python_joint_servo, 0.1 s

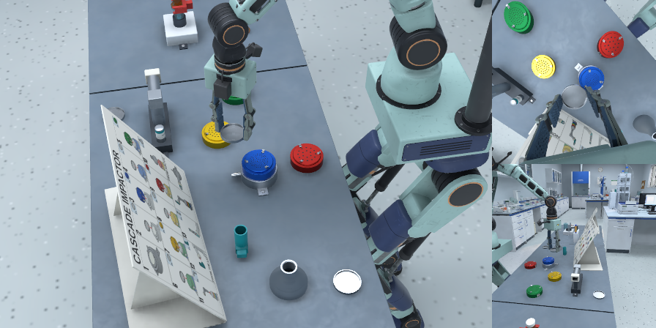R joints 5 17 14 114 -6 49 -45, 451 51 948, 1 -1 -100, -84 54 -1, 56. Torso joints 321. Base. Camera 552 1170 2068, -7 -66 -74, -99 15 -3
arm.servo_j([0.084, 0.293, 0.240, 1.998, -0.100, 0.851, -0.792])
arm.gripper.move(0.056)
torso.move(0.321)
base.move(0.000, 0.000, 0.000)

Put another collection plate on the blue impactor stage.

arm.servo_j([0.052, 0.238, 0.264, 2.132, -0.094, 0.782, -0.766])
arm.gripper.move(0.047)
